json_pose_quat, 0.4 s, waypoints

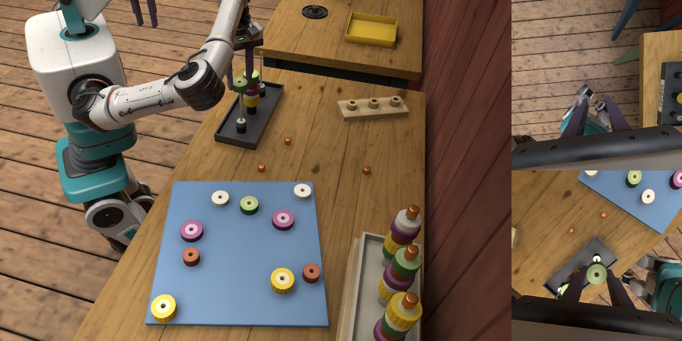R 446 -199 196, 0 0 -100, -100 7 0, 46. L 283 193 239, 1 0 -100, 79 -62 1, 40. Base. Camera 76 -1103 870, 29 62 -73, 91 -42 0
{"right": {"position": [0.446, -0.199, 0.196], "rotation": [0.001, -0.682, 0.731, -0.001], "gripper": 0.046}, "left": {"position": [0.283, 0.193, 0.239], "rotation": [0.003, 0.899, 0.437, 0.005], "gripper": 0.040}, "base": [0.000, 0.000, 0.000]}

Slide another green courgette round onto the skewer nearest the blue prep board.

{"right": {"position": [0.446, -0.199, 0.132], "rotation": [0.001, -0.682, 0.732, 0.000], "gripper": 0.044}}
